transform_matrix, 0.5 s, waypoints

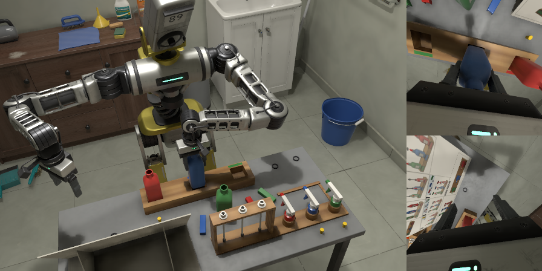R 369 -410 280, 0 0 -100, -76 -65 -1, 84. L 296 10 149, 0 0 -100, 0 -100 0, 56. Base. Camera 1184 -170 1101, -72 18 -67, 29 95 -6
right matrix: 0.645 -0.764 0.005 0.369 -0.764 -0.645 0.004 -0.410 0.000 -0.006 -1.000 0.280; gripper: 0.084
left matrix: 1.000 -0.003 -0.003 0.296 -0.003 -1.000 0.003 0.010 -0.003 -0.003 -1.000 0.149; gripper: 0.056
base: 0.000 0.000 0.000

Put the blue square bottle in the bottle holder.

right matrix: 0.647 -0.763 0.005 0.369 -0.763 -0.647 0.003 -0.410 0.001 -0.006 -1.000 0.280
left matrix: 1.000 -0.003 -0.003 0.297 -0.003 -1.000 0.002 0.011 -0.003 -0.002 -1.000 0.136; gripper: 0.047
